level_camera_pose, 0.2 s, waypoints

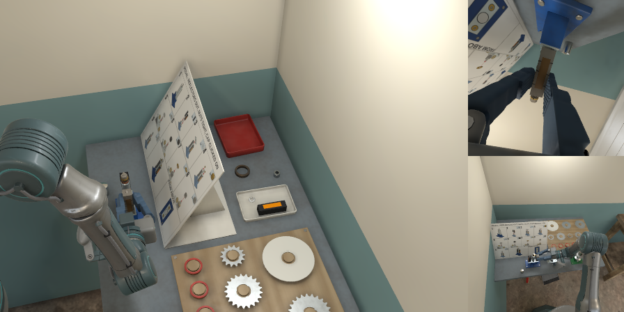R -235 1037 801, -26 21 94, -96 0 -26, 21. Base. Camera 1145, 3 73 68, 100 -4 0
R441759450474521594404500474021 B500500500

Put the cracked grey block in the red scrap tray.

R441756450474521594404500474012
